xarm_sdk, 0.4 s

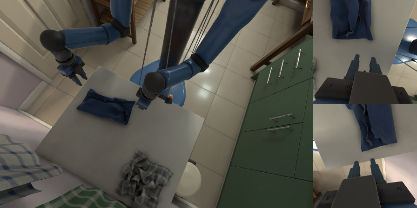R 459 -288 854, 14 15 -98, 99 0 15, 31. L 425 40 853, 11 -14 -98, -99 0 -11, 31. Base. Camera 605 140 1521, -30 -6 -95, -45 89 8
right.set_servo_cartesian([459.3, -288.0, 853.5, 171.6, -8.4, 91.3])
right.set_gripper_position(282)
left.set_servo_cartesian([425.0, 40.3, 853.3, -173.4, -7.9, -90.6])
left.set_gripper_position(279)
base.move(0.0, 0.0, 0.0)

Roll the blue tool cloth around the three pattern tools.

right.set_servo_cartesian([460.0, -281.9, 848.0, 172.5, -6.9, 91.2])
right.set_gripper_position(255)
left.set_servo_cartesian([425.3, 29.0, 847.9, -174.3, -6.8, -89.5])
base.move(-0.1, 0.0, 0.0)
